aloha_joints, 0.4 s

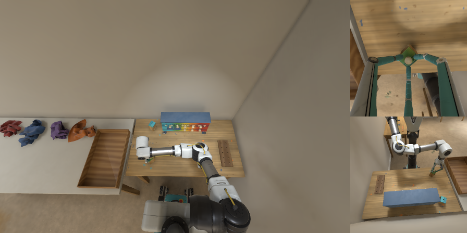R joints 56 -7 -93 93 56 -92 -141, 369 242 912, 0 0 -100, -49 -87 0, 35, tips 0 -24 200, 20 12 200, -21 12 200. Torso joints 527. Base. Camera 45 4 2039, 54 4 -84, 8 -100 0
[0.983, -0.116, -1.627, 1.619, 0.986, -1.612, -2.457, 0.20, 0.000, -0.024, 0.200, 0.020, 0.012, 0.200, -0.021, 0.012, 0.200, 0.527, 0.000, 0.000, 0.000]

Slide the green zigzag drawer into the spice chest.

[0.982, -0.116, -1.628, 1.617, 0.984, -1.609, -2.458, 0.09, 0.000, -0.012, 0.200, 0.010, 0.006, 0.200, -0.011, 0.006, 0.200, 0.527, 0.000, 0.000, 0.000]
